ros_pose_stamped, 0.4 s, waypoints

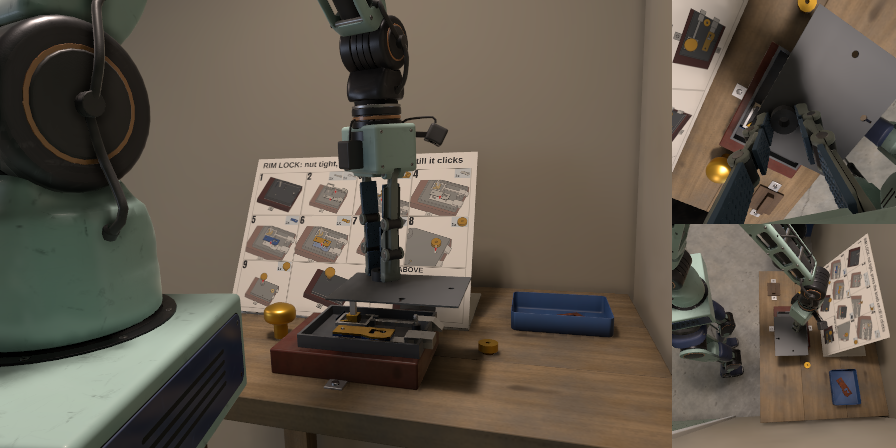R 408 -196 133, 0 0 -100, -83 -56 0, 29. Base. Camera -299 -247 304, 97 15 -16, 15 -99 -5
pose: {position: {x: 0.4083, y: -0.1962, z: 0.1329}, orientation: {x: 0.882, y: -0.472, z: 0.000, w: 0.001}}
gripper: {position: 0.0293}
base: {forward: 0.0000, left: 0.0000, turn_left: 0.000}

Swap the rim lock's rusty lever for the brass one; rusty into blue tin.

pose: {position: {x: 0.4327, y: -0.1528, z: 0.1291}, orientation: {x: 0.882, y: -0.471, z: -0.001, w: 0.001}}
gripper: {position: 0.0158}
base: {forward: 0.0000, left: 0.0002, turn_left: 0.000}
